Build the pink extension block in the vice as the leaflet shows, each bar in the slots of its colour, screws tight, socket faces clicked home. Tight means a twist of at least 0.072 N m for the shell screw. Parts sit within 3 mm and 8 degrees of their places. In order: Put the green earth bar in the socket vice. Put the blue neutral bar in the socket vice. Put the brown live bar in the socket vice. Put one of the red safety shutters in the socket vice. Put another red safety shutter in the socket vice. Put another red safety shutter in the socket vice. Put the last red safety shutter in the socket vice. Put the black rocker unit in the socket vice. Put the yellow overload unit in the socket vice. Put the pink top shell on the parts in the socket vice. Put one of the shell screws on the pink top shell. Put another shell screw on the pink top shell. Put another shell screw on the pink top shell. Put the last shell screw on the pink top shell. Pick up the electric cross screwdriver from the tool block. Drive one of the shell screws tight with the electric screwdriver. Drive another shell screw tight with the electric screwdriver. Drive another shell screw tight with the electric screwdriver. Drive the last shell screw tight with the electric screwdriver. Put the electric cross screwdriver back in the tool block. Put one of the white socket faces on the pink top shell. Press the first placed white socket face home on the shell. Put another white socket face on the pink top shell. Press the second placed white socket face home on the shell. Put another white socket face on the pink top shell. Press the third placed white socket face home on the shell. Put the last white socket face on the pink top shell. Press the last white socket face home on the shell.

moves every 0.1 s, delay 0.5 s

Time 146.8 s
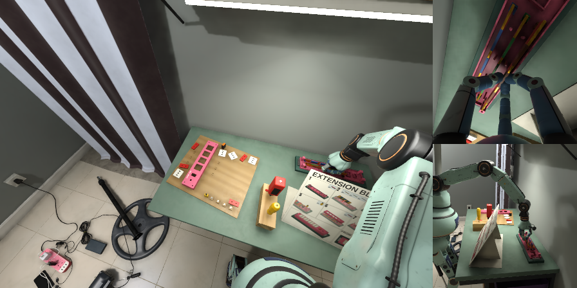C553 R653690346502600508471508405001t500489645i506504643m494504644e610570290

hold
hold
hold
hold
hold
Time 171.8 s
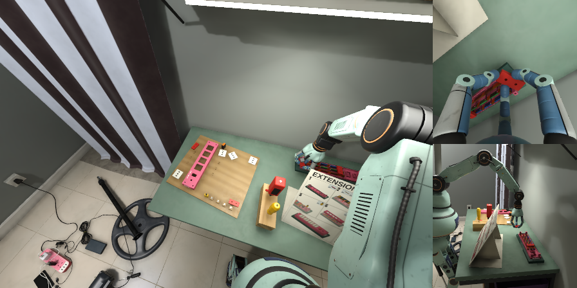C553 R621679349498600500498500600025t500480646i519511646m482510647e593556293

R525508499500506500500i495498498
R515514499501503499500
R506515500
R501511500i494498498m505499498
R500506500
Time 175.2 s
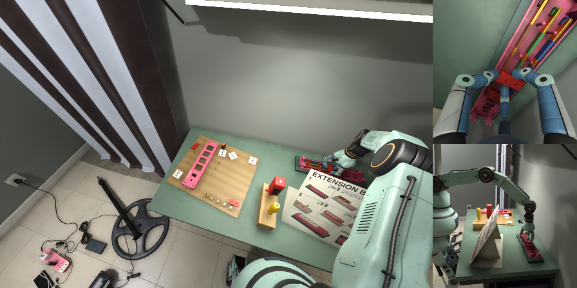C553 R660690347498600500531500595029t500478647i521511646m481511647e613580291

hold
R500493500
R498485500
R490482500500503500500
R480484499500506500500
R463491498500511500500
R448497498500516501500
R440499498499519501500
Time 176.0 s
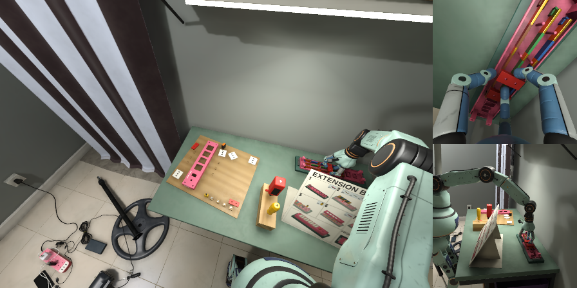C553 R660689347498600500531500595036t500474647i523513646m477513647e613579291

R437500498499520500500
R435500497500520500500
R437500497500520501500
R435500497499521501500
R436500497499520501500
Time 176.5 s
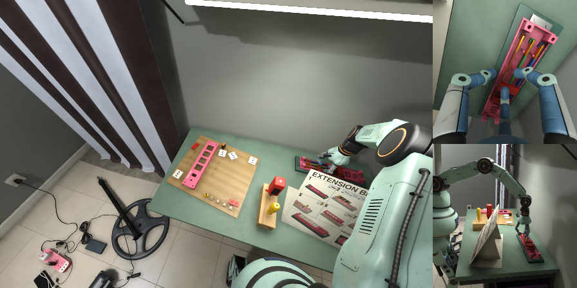C553 R644682347498600501546500589036t500474647i523513646m477513647e605565291

R437500495500520501500
R436500494500521501500
R435500491500521501500
R437501489499521501500
R439500486499521501500
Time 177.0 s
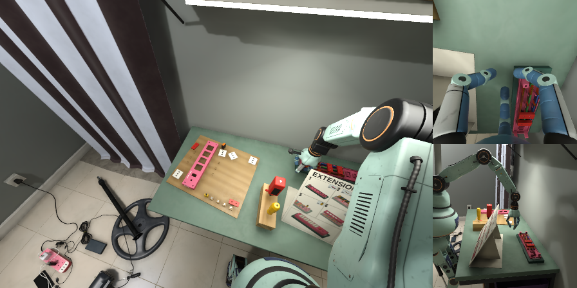C553 R609682345499600500576500565036t500474647i523513646m477513647e587552294

R438501482500522501500t500495500i503502500m497502500
R440500477500522500500
R443501472500522501500t500496500i503502500
R448501465500521501500
R453501460499520501500m499500500
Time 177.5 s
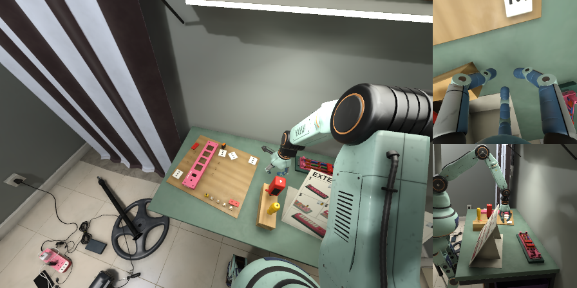C553 R575682341499600500595500532036t500474647i523513646m477513647e569546295

R458501459499519501500
R462501461499518501500
R471502468499514501500
R478503475500511500500
R486505486500507500500
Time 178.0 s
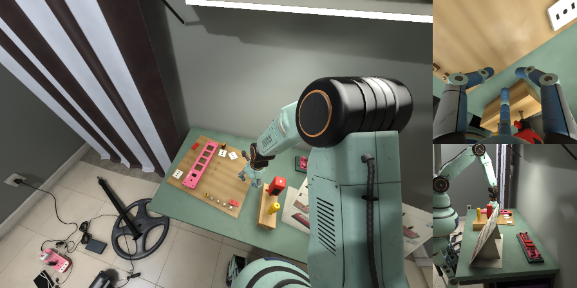C553 R543683327500600501600500492044t500469647i526515646m474515647e549540291

R493507493
R498506497
hold
R500500500
hold
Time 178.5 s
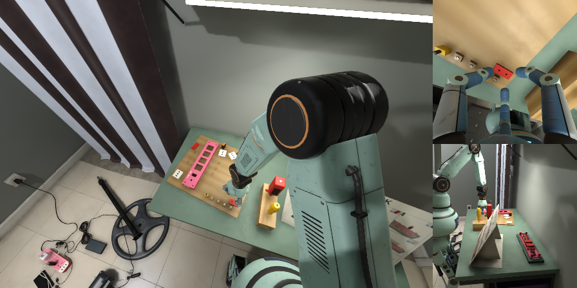C553 R525683308500600500593500464045t500469647i526515646m474515647e536537286

hold
hold
hold
R500501500
R500504500
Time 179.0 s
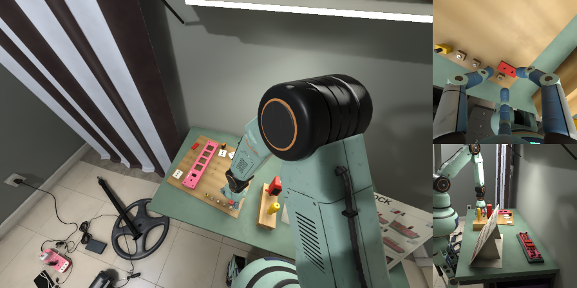C553 R523685306500600500592500461045t500469647i526515646m474515647e534538287

R500506499
R500506499
R500505500
R500505500
R501506499
R500506499
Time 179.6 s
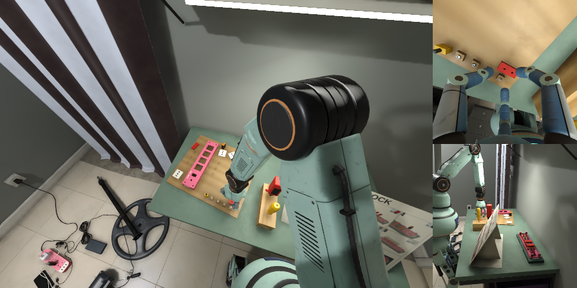C553 R523686306500600500592500461045t500469647i526515646m474515647e534539287

R500505500
R500505500
R500506500
R500506500
R500505500
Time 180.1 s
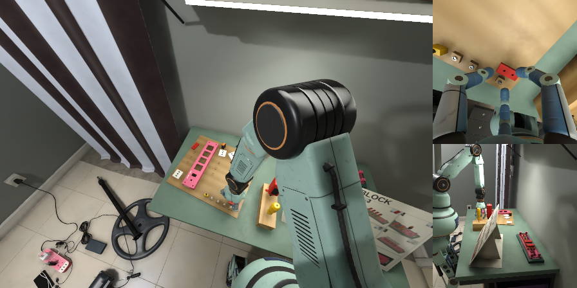C553 R524690306500600500592500461045t500469647i526515646m474515647e533541289

R500505499
R500506500
R500506500
R500505500
R500500500
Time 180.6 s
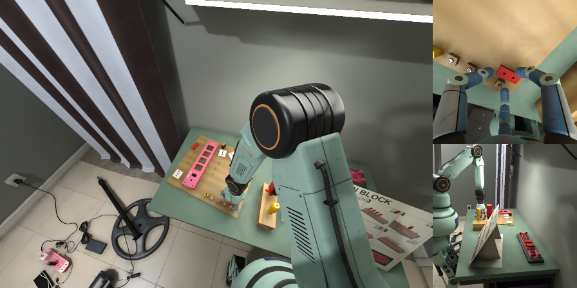C553 R523693306500600500592500461045t500469647i526515646m474515647e533544291

hold
Rm498502501
hold
Rm498502501
hold
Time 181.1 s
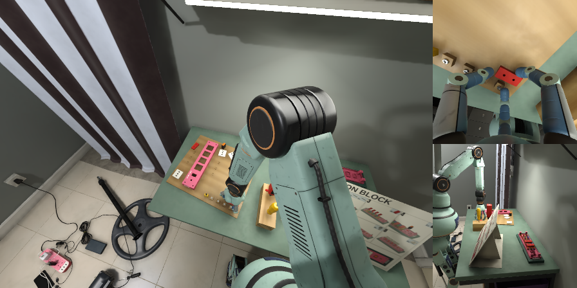C553 R524695305500600500592500461043t500469647i526515646m475514645e532546293

hold
R500496501
R500490501m498502501
R500484501500501501500m500500501
R500480500m501499500
R500482500
R500488500
R500494500
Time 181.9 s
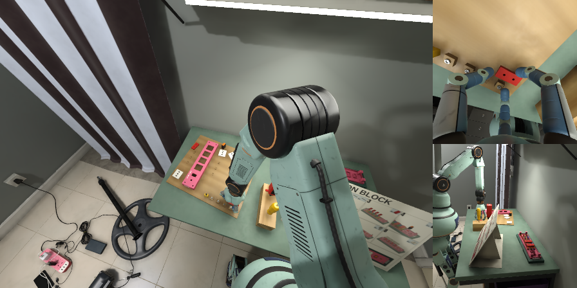C553 R524693305500600500592500461045t500469647i526515646m473516647e532546292

hold
hold
hold
hold
hold
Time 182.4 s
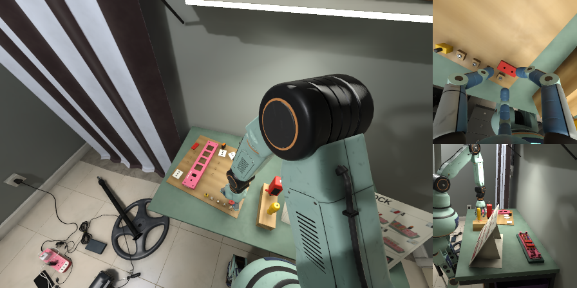C553 R523685306499600500592501460045t500469647i526515646m474515647e535538287

hold
R504503498
R508505497500499499500t500505500i496498500m505497500
R507506497
R503506498500500500500t500505500i496498500m505497500
R501504500t500505500i496497500m505497499
Rt500505500i496497500m505497499
R500500500t500505500i496498500m505497500
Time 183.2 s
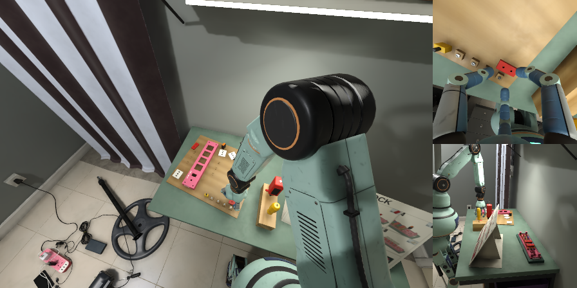C553 R525686305500600500592500461045t500470647i526515646m474515647e535538287

Rt500505500i496498500m504498500
Rt500505500i496498500m504498500
Rt500505500i496498500m504497500
Rt500505500i496497500m504497500
Rt500505500i496497500m504497500
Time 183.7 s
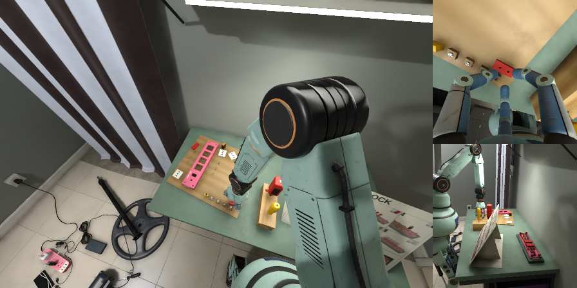C553 R526688305500600500592500461028t500478647i520511647m481511646e535540288

Rt500505500i496497500m505498500
Ri495498500m504498500
Rt500501500i497499500m501500500
R500501500t500504498i495497497m505497497
R500505500t500502499i498499499m503498499
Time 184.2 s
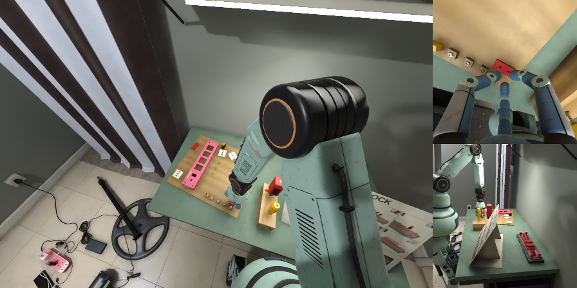C553 R526688304500600500592500461015t500485647i515508647m487507647e535540288

R500509500t500504499i496497498m505497498
R500512500t500502499
R500513500m503498498
R500511500t500498501i501501501m498501501
R500508500
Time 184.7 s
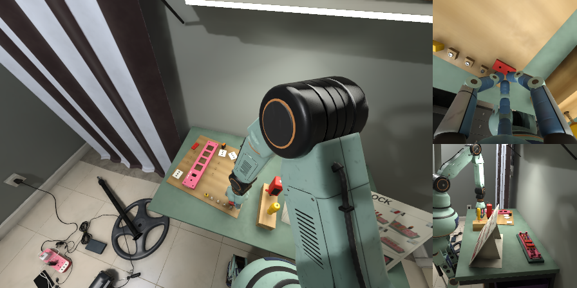C553 R526688305500600500592500461003t500491646i509505646m492505646e535540289

R500504500
hold
hold
hold
hold
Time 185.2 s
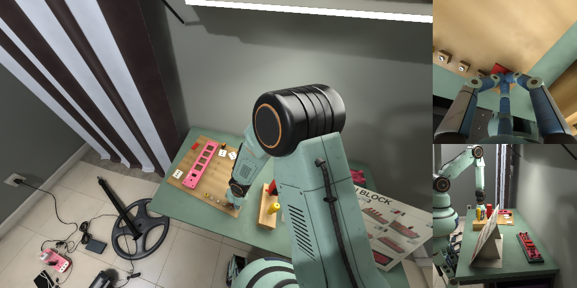C553 R526694304500600500592500461002t500491646i508504646m493504646e534545292

hold
R500501500
hold
R500501500
R500501500500500500500
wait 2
R501501501
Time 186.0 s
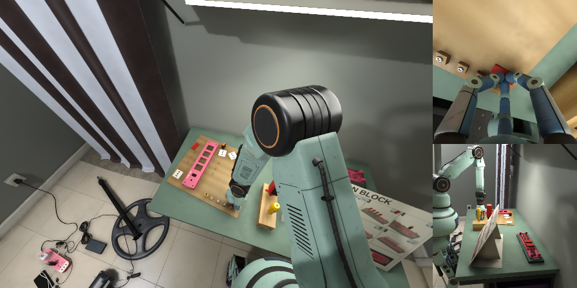C553 R526695304500600500592500461003t500490647i509505646m492505646e534546293

R503501502
R505501503m499501500
R505501503
R505501504
R505501504m499501501
R505500504
R505500504
R504501503
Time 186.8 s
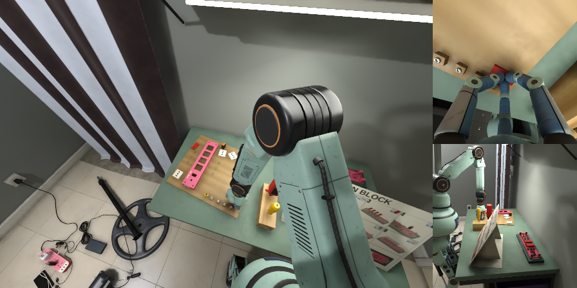C553 R527695305500600500592500461003t500490646i509505646m492504646e535546294

R502501501
hold
hold
hold
R500494500
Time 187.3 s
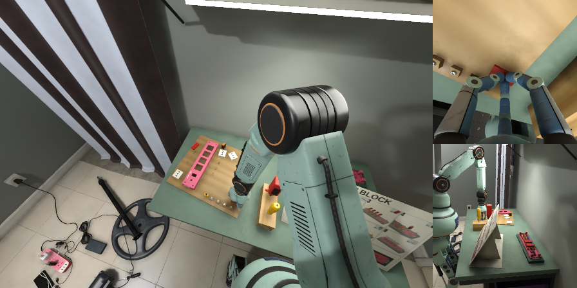C553 R530695307500600500592500461004t500490647i509505646m491505647e537546294

R500487501
R497480502
R494478502500500499500m501500500
R493483502
R494491502500500500500t500494500i505503501m495502500
R496496502t500482500i516509501m484508500
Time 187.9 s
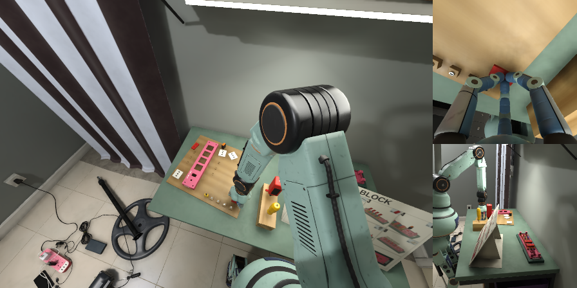C553 R530694307500600500592500461004t500490647i509505646m491505647e538546294

Rt500481500i517510501m483509500
Ri513508500
R500501500
hold
hold
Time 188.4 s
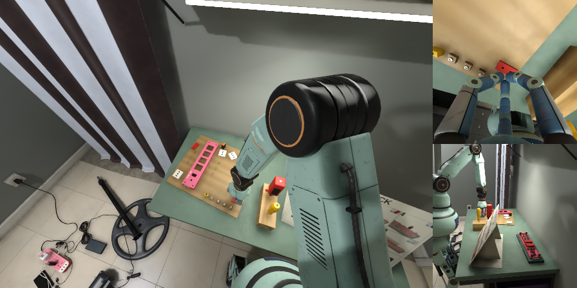C553 R528685308500600500592500461006t500489647i509505646m491506647e537538288

hold
hold
hold
hold
hold
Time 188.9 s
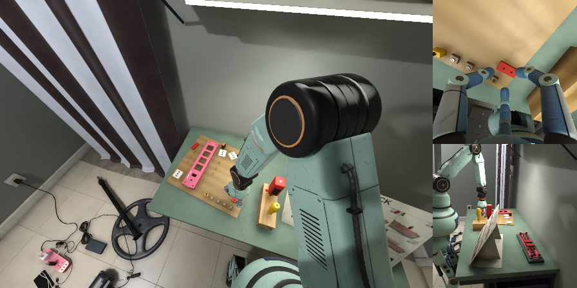C553 R527685308500600500592500461044t500470647i526515647m474515647e537538288

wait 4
R499506500
R498512499
R498518499
R498521499500501500500
R499518499
R500513500
R500510500
R500508500
hold
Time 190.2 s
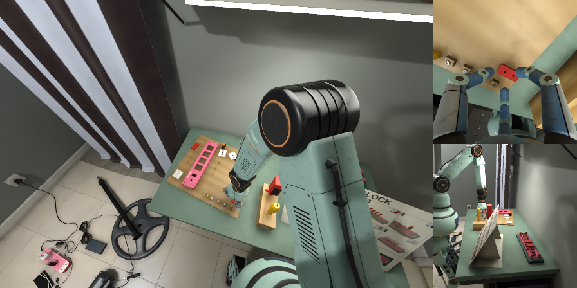C553 R527691308500600500592500461044t500470647i526515647m474515647e536542291

hold
Rt500505500i496497500m505498500
hold
Rt500505500i496497500
Rt500505500i495497500m505498500
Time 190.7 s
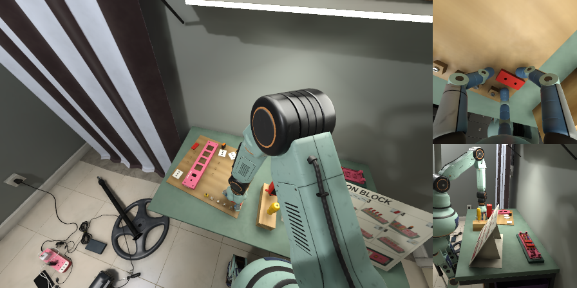C553 R527697308500600500592499460044t500470647i526515647m474514647e534549295

Rt500505500i495497500m504497500
Rt500505500m504497500
Rt500505500i495497500m504497500
Rt500501500i498499500m502499500
Rt500503499i495497498m505498498
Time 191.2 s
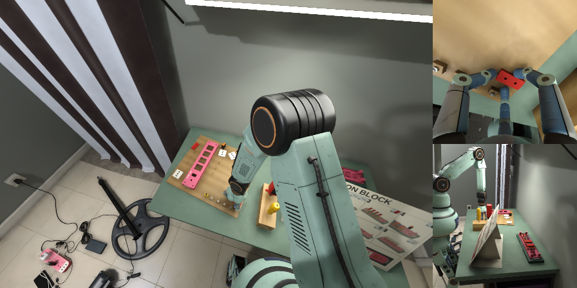C553 R527697308500600500592499460035t500475647i522513647m478513647e534549295

Rt500503498i494497497m506497497
Rt500505498i493496497m507497497
hold
Ri494497498
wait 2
R500493500
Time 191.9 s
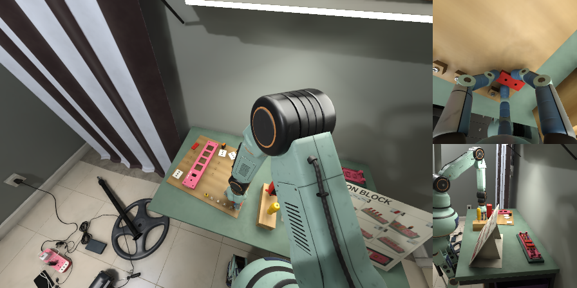C553 R527697308500600500592500460024t500481646i518510647m482510646e534549295

R501484501500499500500
R506474505500497500500
R512468510500495500500
R525474521500489500500
R538486532500482500500
R546493539500479500500
R548495541500478500500
